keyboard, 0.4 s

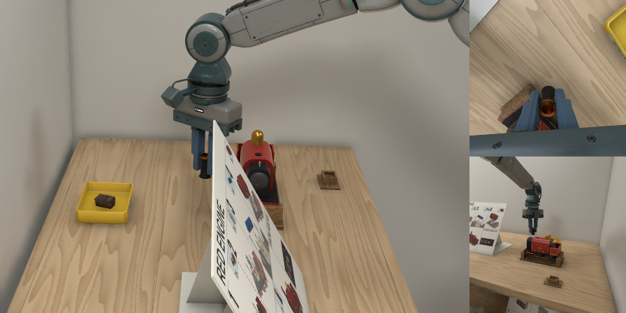R -24 558 1227, 0 100 0, -82 0 57, 19. Camera 1499, 2 40 91, 100 -5 0

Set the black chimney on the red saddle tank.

> d51 r34 w20 q46 x9
